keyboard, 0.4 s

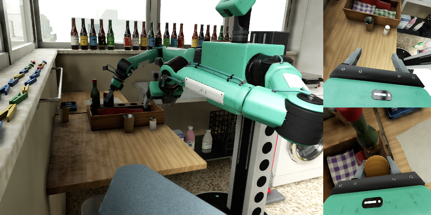R -297 355 1364, -50 86 -9, -19 -1 98, 57. L -4 252 909, -24 71 67, 94 0 34, 89. Camera 450, 1 28 96, 100 -3 0

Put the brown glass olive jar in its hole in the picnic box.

R> f11 s1 x10
